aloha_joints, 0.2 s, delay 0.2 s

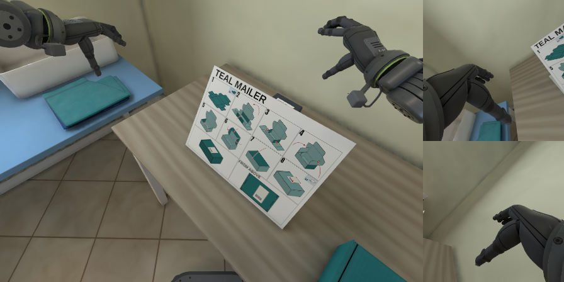R joints 30 71 -20 127 28 -32 51, 560 -253 1171, 75 24 -62, 59 19 79, 81, tips 13 -11 103, 18 85 105, 3 90 105, -10 90 102, -23 87 86. L joints 124 64 -119 102 97 -32 8, 595 251 1141, 30 -17 -94, -82 47 -34, 81, tips 13 11 103, 18 -88 105, 4 -89 105, -11 -90 102, -23 -88 86. Torso joints 737. Base. Head 0 52. Camera 133 2 1400, 61 0 -79, 0 -100 0
[2.170, 1.122, -2.079, 1.785, 1.697, -0.566, 0.144, 1.00, 0.013, 0.011, 0.103, 0.018, -0.088, 0.105, 0.004, -0.089, 0.105, -0.011, -0.090, 0.102, -0.023, -0.088, 0.086, 0.525, 1.243, -0.352, 2.209, 0.489, -0.553, 0.889, 1.00, 0.013, -0.011, 0.103, 0.018, 0.085, 0.105, 0.003, 0.090, 0.105, -0.010, 0.090, 0.102, -0.023, 0.087, 0.086, 0.737, 0.000, 0.000, 0.000, 0.000, 0.906]

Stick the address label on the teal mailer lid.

[2.169, 1.121, -2.080, 1.784, 1.696, -0.566, 0.144, 1.00, 0.013, 0.010, 0.103, 0.018, -0.089, 0.104, 0.004, -0.089, 0.105, -0.011, -0.090, 0.102, -0.023, -0.088, 0.086, 0.526, 1.242, -0.352, 2.209, 0.489, -0.553, 0.888, 0.99, 0.013, -0.011, 0.102, 0.018, 0.089, 0.105, 0.003, 0.090, 0.105, -0.010, 0.090, 0.102, -0.023, 0.088, 0.086, 0.737, 0.011, 0.005, 0.025, 0.000, 0.906]
